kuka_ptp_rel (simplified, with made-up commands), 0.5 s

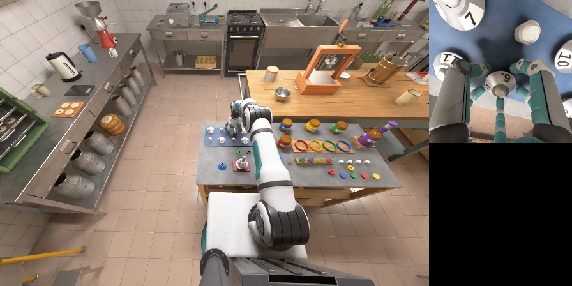R joints -5 76 53 0 50 -53, 746 64 24, 0 0 -100, 52 85 0, 68, tips 0 -42 146, 40 -13 146, 24 34 146, -25 34 147, -40 -13 146. Torso joints 805. Base. Camera 15 190 929, 55 2 -83, 3 -100 0

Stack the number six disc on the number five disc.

PTP_REL {A1 -0.03, A2 0.12, A3 -0.11, A4 0.00, A5 -0.01, A6 0.03}
GRIP(55.3)
SET_thumb({thumb_x 0.0, thumb_y 6.1, thumb_z 0.0})
SET_index({index_x -4.4, index_y 1.8, index_z 0.1})
SET_middle({middle_x -3.8, middle_y -5.3, middle_z 0.1})
SET_ring({ring_x 3.9, ring_y -5.4, ring_z 0.0})
SET_little({little_x 5.3, little_y 1.8, little_z 0.0})
